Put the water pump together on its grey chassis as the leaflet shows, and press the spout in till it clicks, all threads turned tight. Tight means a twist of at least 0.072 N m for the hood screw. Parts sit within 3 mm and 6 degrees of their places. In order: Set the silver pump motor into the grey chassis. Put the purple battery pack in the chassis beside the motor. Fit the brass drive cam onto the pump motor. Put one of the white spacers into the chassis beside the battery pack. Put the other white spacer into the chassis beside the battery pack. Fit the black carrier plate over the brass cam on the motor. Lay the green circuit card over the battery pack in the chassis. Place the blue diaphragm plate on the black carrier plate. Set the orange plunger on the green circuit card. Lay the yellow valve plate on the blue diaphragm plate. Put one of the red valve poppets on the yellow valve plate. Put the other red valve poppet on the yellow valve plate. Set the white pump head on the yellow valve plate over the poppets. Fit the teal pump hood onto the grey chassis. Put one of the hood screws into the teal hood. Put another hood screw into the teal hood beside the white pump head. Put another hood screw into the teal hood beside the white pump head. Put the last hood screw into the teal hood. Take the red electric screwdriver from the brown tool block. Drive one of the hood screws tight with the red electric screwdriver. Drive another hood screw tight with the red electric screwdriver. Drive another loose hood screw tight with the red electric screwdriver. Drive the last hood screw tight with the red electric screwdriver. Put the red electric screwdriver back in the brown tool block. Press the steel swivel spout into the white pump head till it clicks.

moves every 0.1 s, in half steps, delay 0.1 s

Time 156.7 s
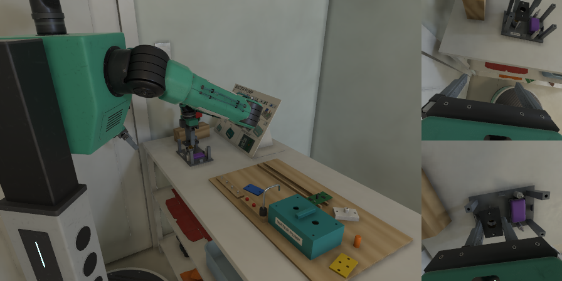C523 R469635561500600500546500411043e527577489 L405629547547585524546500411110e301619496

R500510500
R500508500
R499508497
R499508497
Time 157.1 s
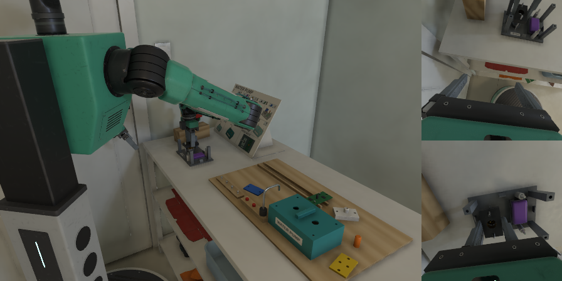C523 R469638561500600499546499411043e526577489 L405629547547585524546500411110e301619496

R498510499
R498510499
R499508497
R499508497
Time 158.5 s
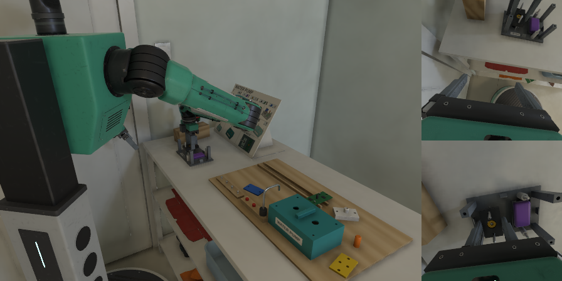C523 R469641561500600499546500411043e526579488 L405629547547585524546500411110e301619496

hold
hold
R500490500
R500472500
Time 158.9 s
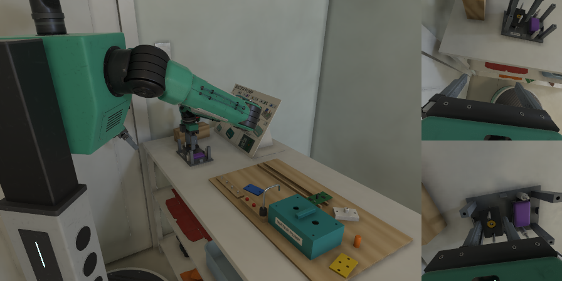C523 R469641561500600499546499411049e526579488 L405629547547585524546500411110e301619496

R509448489
R527422473
R555426450
R579458423
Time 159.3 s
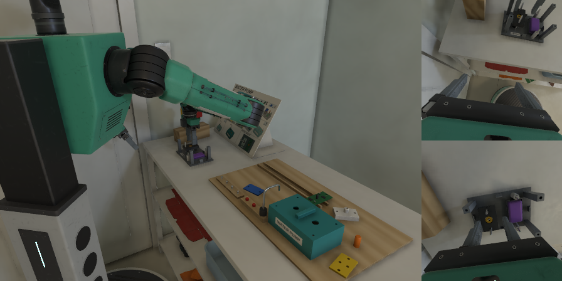C523 R472631559500600500546500411049e529574486 L405629547547585524546500411110e301619496

R595490406
R602502401
R601504402500500500509
R601504402
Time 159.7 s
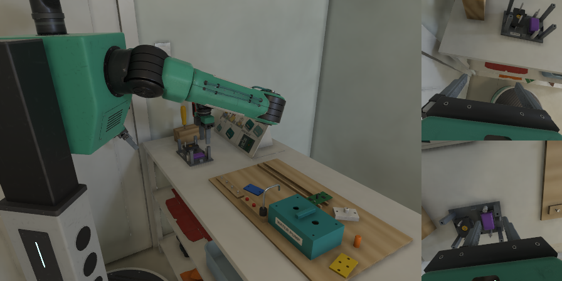C523 R490627542500600500546500411049e543565466 L405629547547585524546500411110e301619496

R601504404
R599502403
R600502402
R599502403
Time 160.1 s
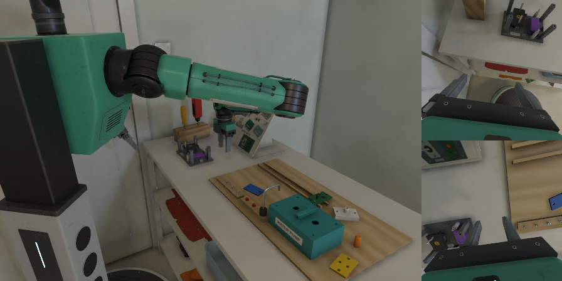C523 R512628522500600500546500411053e552550441 L405629547547585524546500411110e301619496

R601504402
R601504404
R601502402500502500500
R599502403
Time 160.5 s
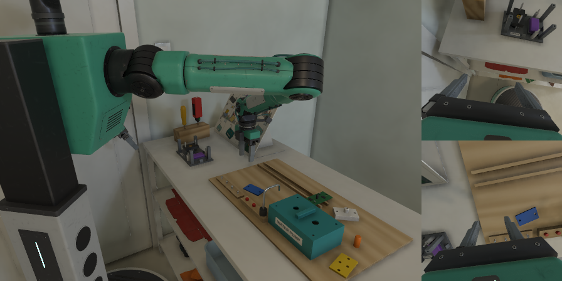C523 R533629502500600500546500411058e552531422 L405629547547585524546500411110e301619497

R600502402
R601502404
R601502404e482452462
R601502402
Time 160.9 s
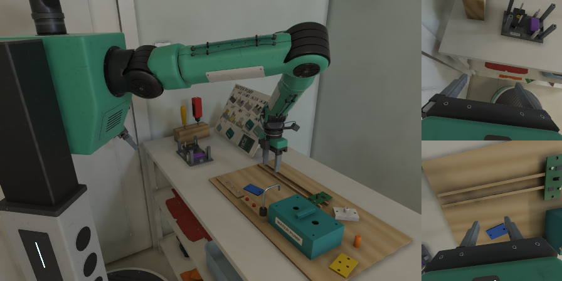C523 R554630482500600500546500411058e549515412 L405629547547585524546500411110e301619497

R599502403
R598502405
R587506416
R569514432
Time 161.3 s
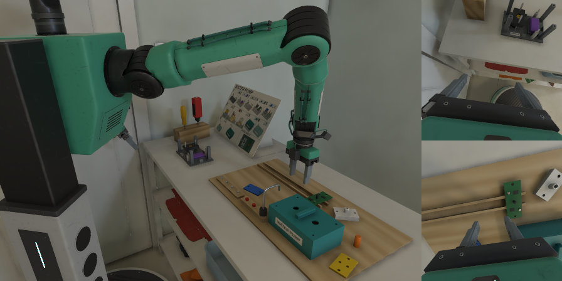C523 R575631463500600500546500411058e546508407 L405629547547585524546500411110e301619497

R544522454
R520526478
R503520493
hold
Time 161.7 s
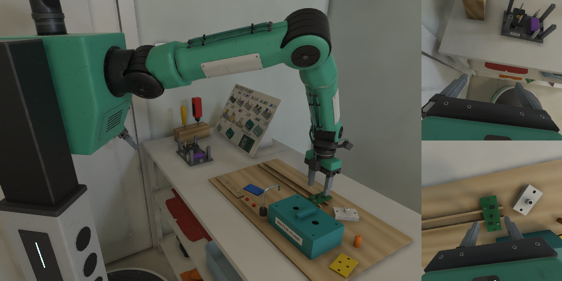C523 R586636453499600500546500411058e547510407 L405629547547585524546500411110e301619497

R496500498
hold
hold
hold
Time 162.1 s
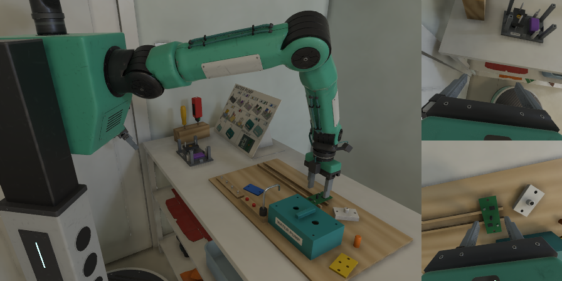C523 R586637453500600500546500411058e547511407 L405629547547585524546500411110e301619497

hold
R497496501
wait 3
R498510499
R498522499500498500500
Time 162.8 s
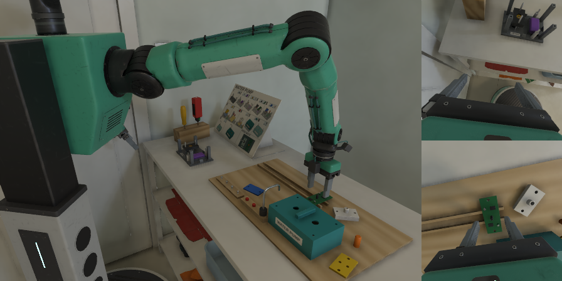C523 R586637453500600500546500411058e547511407 L405629547547585524546500411110e301619497

R498530499
R498530499
R498524499
R498514499501500498500
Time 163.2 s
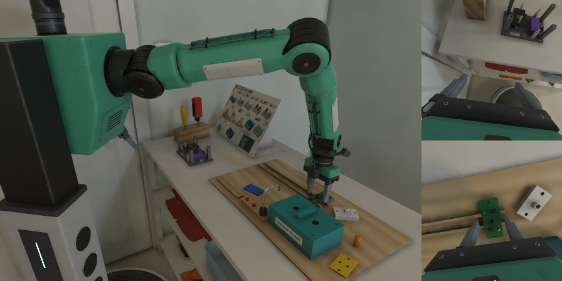C523 R586643453500600500547500412058e548515410 L405629547547585524546500411110e301619497

R496506498
hold
hold
R498498499500500500477
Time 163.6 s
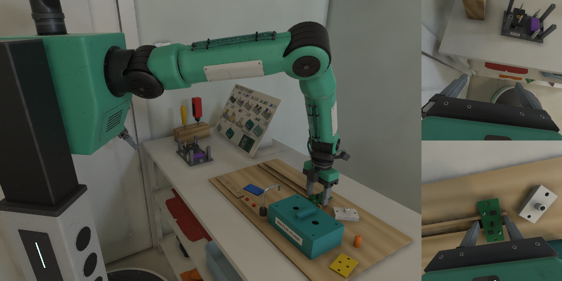C523 R586645453500600500547500412058e549516411 L405629547547585524546500411110e301619497

hold
hold
hold
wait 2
R496476500
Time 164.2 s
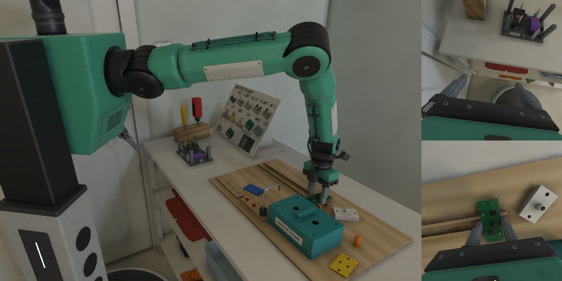C523 R586645453500600500547500412043e549516411 L405629547547585524546500411110e301619497

R488458508
R454454536
R417466566
R394476587e502502505
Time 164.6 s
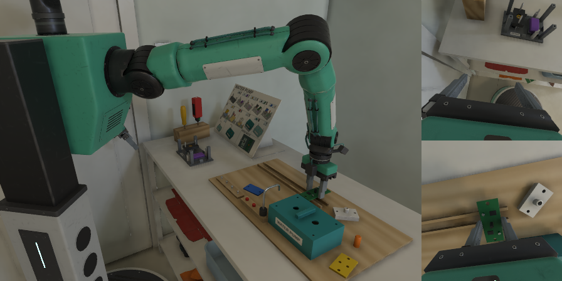C523 R582639456500600500546500411043e548512409 L405629547547585524546500411110e301619497

R390482592e507520509
R387484595
R387486595
R388486593502502501500
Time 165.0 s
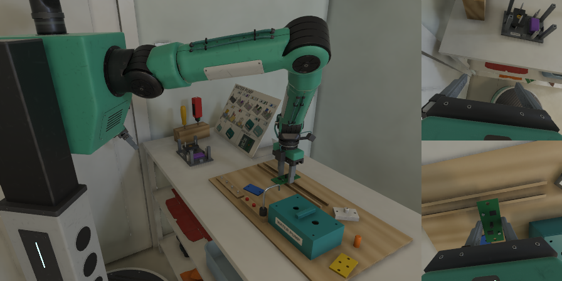C523 R560635475501600500547499412043e549514411 L405629547547585524546500411110e301619497

R385484594
R385484594
R385484594
R388486593
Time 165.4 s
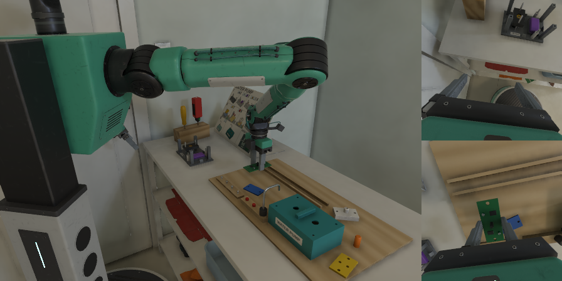C523 R537632495501600500546500411043e552526419 L405629547547585524546500411110e301619496

R388484593
R385484594
R385484594e488592608
R388486593e477586617
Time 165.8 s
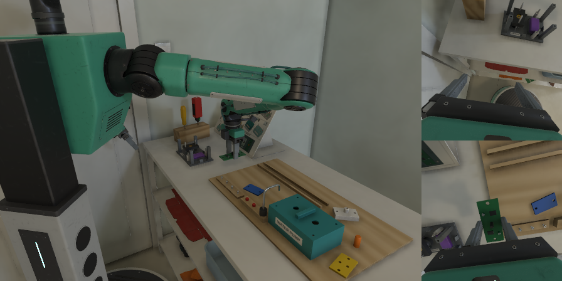C523 R513630514500600501546500411043e552546435 L405629547546585524546500411110e301619496

R388484593
R388486591
R394492587
R416514568502500501500
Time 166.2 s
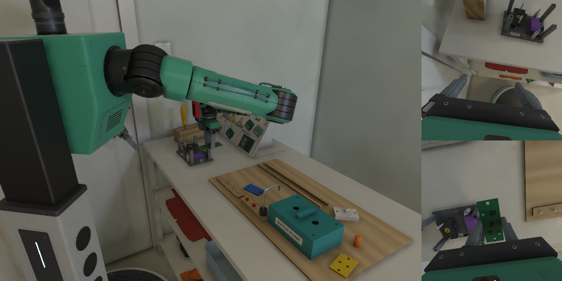C523 R490627534500600500545500411043e546563460 L405629547546585524546500411110e301619496

R441538544
R470544518
R489536504
R501518498
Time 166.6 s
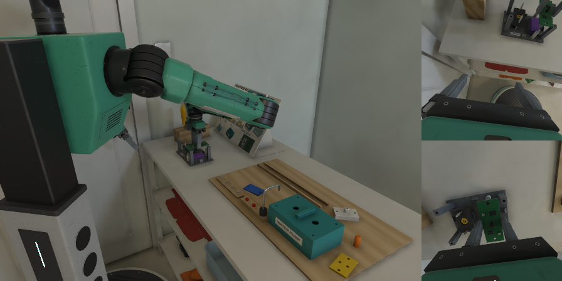C523 R477633544500600501545501411043e537572473 L405629547547585524546500411110e301619496

R501506498
hold
hold
hold
R499502497
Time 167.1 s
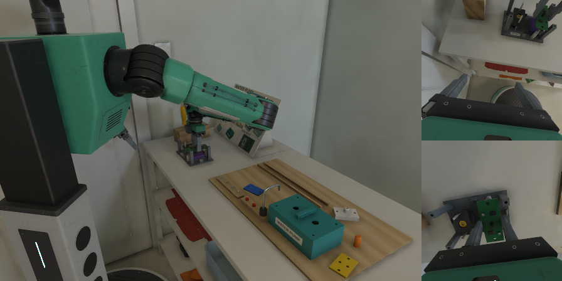C523 R477636545500600501545501411043e537573473 L405629547547585524546500411110e301619496

R499506497
R499510497
R499510497
R499510497501500498500
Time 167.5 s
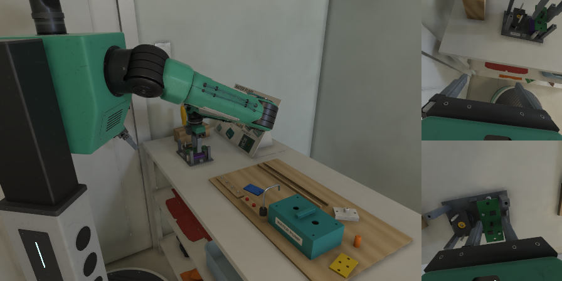C523 R477637544500600501545501411043e537573473 L405629547547585524546500411110e301619496

R498510499
R498510499
R498508499
R498508499
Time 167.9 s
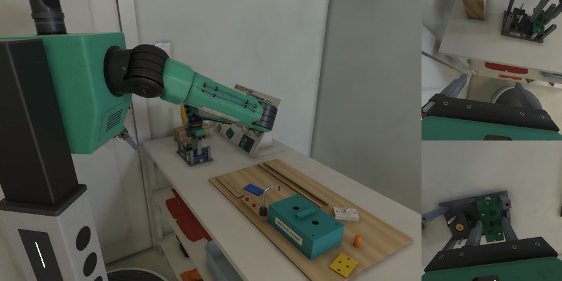C523 R477640544501600501545501411043e536574473 L405629547547585524546500411110e301619496

R498508499
hold
hold
R498498499500500500500
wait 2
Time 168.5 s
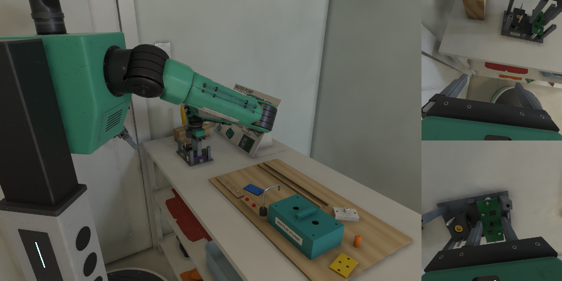C523 R477641544500600501545501411043e536575473 L405629547547585524546500411110e301619496

hold
R498498499500500500510
R499498497500500500506
hold
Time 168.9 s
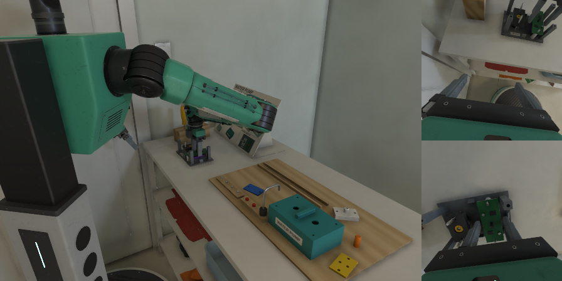C523 R477641544500600501545501411050e536575473 L405629547547585524546500411110e301619496

hold
R498494499
R498478499
R502456495
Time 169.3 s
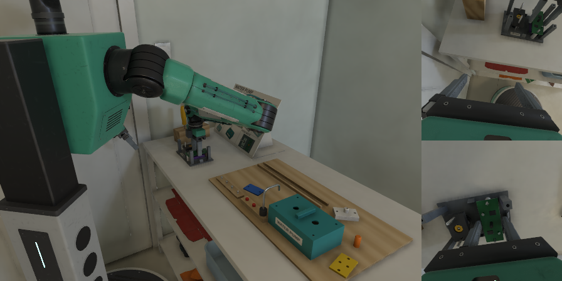C523 R477641544500600501545501411049e536575473 L405629547547585524546500411110e301619496

R519430478500506500500
R537422451500514500500
R561450420500530500500
R580490397498544499500
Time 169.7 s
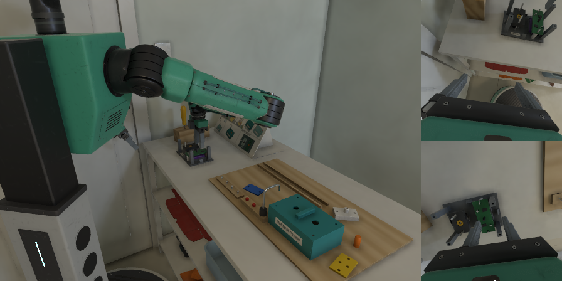C523 R483627538500600502539501408049e541568468 L405629547547585524546500411110e301619496

R588514388498556499500
R589518386498564499509
R586520387500570500500
R586520387500572500500
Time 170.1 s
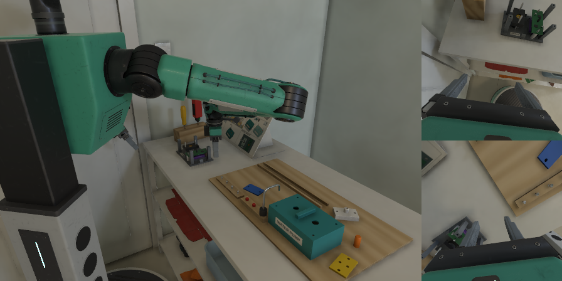C523 R501630515501600501498501400058e550555443 L405629547547585524546500411110e301619496

R587520385498570499500
R588518388498568499500
R587518392500562500500
R581518394500554500500
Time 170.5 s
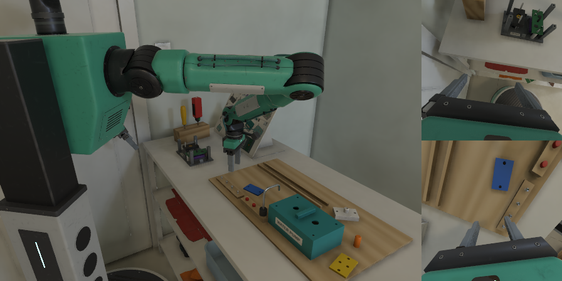C523 R520635492501600500451500413058e553533423 L405629547547585524546500411110e301619496

R569518408500540500500
R553520429500528500500
R530526461
R510526482
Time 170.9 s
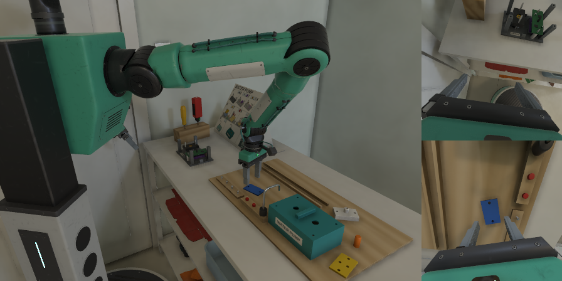C523 R533639475500600500429500429058e550516415 L405629547547585524546500411110e301619496

R500516496
hold
hold
R498500499
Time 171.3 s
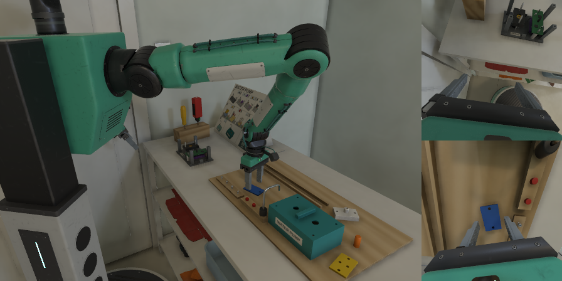C523 R534642474500600500429500429058e550517416 L405629547547585524546500411110e301619497

R498510499
R498522499
R498524499
R498518499
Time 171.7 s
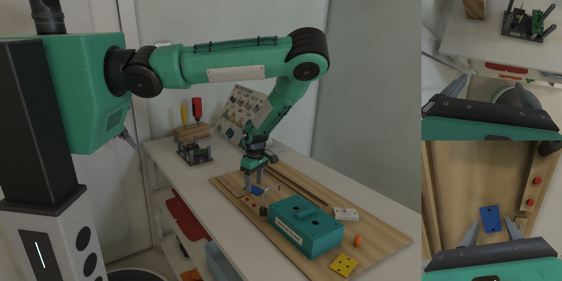C523 R534646475500600500429500429058e551519416 L405629547547585524546500411110e301619496

R499508497
hold
R498498499
R498498499500500500477
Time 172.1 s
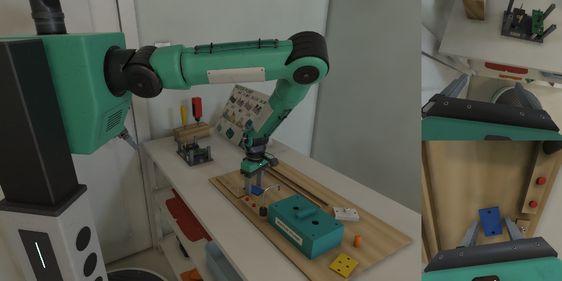C523 R534648474500600500429500429058e551521417 L405629547547585524546500411110e301619496

hold
hold
hold
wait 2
R497476501
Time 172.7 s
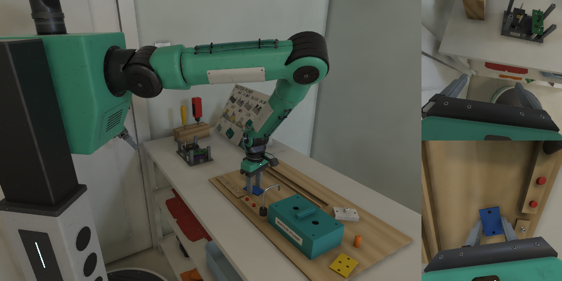C523 R534648474500600500429500429043e551521417 L405629547547585524546500411110e301619496

R492456508
R470444539500490500500
R442448573500478500500
R421458601500466500500
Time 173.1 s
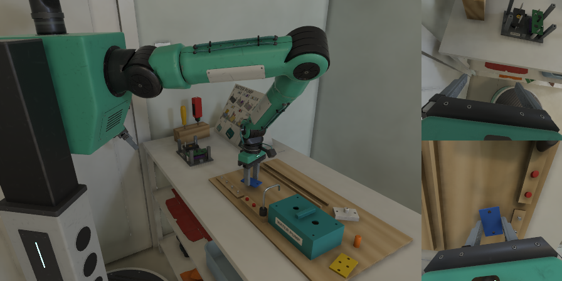C523 R530639480500600500433500426043e551518416 L405629547547585524546500411110e301619496

R414470611500458500500
R412476617500450500500
R413476615500446500500e501616583
R413474615500442500500e493606602
